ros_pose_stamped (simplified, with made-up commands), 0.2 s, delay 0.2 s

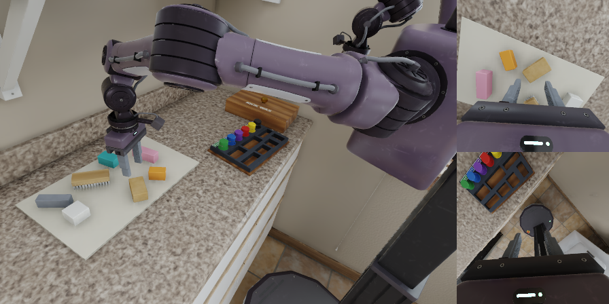R 268 -78 291, 0 0 -100, -39 -92 0, 48. L 509 459 99, -5 -4 -100, -58 81 0, 50. Base. Camera -38 670 577, 56 -59 -59, -65 -75 13
right_pose: {position: {x: 0.2677, y: -0.0783, z: 0.2910}, orientation: {x: 0.980, y: -0.200, z: 0.001, w: 0.001}}
right_gripper: {position: 0.0481}
left_pose: {position: {x: 0.5089, y: 0.4593, z: 0.0990}, orientation: {x: 0.304, y: -0.952, z: 0.012, w: 0.030}}
left_gripper: {position: 0.0496}
base: {forward: 0.0000, left: 0.0000, turn_left: 0.000}

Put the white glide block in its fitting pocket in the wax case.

right_pose: {position: {x: 0.2676, y: -0.0783, z: 0.2908}, orientation: {x: 0.980, y: -0.200, z: 0.001, w: 0.001}}
left_pose: {position: {x: 0.5001, y: 0.5600, z: 0.0976}, orientation: {x: 0.205, y: -0.979, z: 0.001, w: 0.009}}
left_gripper: {position: 0.0556}
